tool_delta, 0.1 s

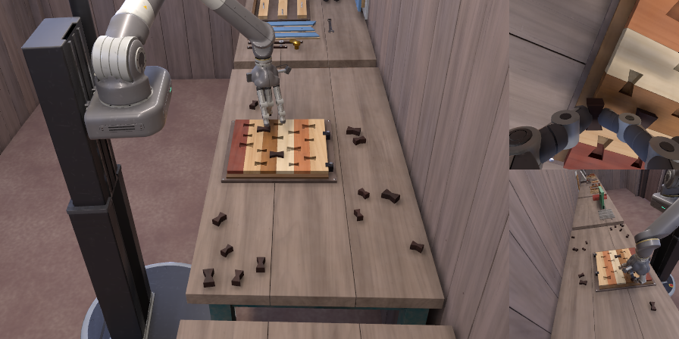R -1 1001 1706, 2 100 -7, 29 -8 -96, 5, tips 0 -14 175, 30 100 174, 0 14 177, -30 101 174. Base. Camera 1077, -3 60 80, 100 4 0

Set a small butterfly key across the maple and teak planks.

R521535505500498528495t500508497i500498501m500488495r500498501 B500500500
